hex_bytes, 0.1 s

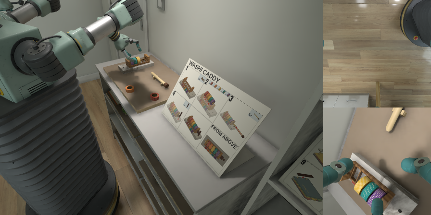R -166 493 1100, 54 80 28, -72 60 -33, 72, tips 0 -44 147, 38 22 146, -38 22 146. L -823 334 1110, 0 100 0, 87 0 -49, 142, tips 0 82 147, 71 -41 147, -71 -41 147. Base. Camera 650, 0 63 77, 100 0 0

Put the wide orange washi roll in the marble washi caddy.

8FE86B7AC7B48238367F1800800800800800800800800800800800800800800800000800800800800800800800800800800800800
